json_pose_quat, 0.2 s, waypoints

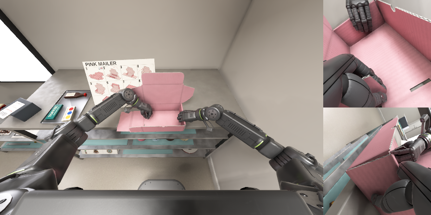R 469 -137 882, 34 8 -94, 1 100 9, 5, tips 12 43 101, 17 60 105, 4 62 105, -11 63 102, -23 68 92. L 500 92 874, -15 -1 -99, -9 100 1, 0, tips 12 -31 103, 18 -43 105, 2 -40 103, -10 -38 101, -23 -44 91. Base. Head 0 52. Camera 123 1 1452, 62 0 -78, 0 -100 0
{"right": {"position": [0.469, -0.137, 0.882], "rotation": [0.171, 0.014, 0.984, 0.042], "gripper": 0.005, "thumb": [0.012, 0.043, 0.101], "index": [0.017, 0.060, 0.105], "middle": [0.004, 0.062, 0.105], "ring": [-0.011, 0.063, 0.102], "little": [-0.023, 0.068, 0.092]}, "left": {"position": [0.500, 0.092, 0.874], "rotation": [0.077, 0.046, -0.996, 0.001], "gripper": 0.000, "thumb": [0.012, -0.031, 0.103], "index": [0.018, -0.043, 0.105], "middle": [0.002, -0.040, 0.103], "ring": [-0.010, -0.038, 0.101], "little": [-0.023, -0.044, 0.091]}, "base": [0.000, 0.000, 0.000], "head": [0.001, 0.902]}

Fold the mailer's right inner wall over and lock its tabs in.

{"right": {"position": [0.472, -0.138, 0.874], "rotation": [0.172, 0.013, 0.984, 0.040], "gripper": 0.000, "thumb": [0.018, 0.069, 0.083], "index": [0.017, 0.043, 0.100], "middle": [0.004, 0.053, 0.102], "ring": [-0.010, 0.059, 0.101], "little": [-0.023, 0.066, 0.092]}, "left": {"position": [0.501, 0.092, 0.875], "rotation": [0.083, 0.047, -0.995, 0.001], "thumb": [0.012, -0.030, 0.103], "index": [0.018, -0.044, 0.105], "middle": [0.002, -0.042, 0.103], "ring": [-0.010, -0.040, 0.101], "little": [-0.023, -0.046, 0.091]}}
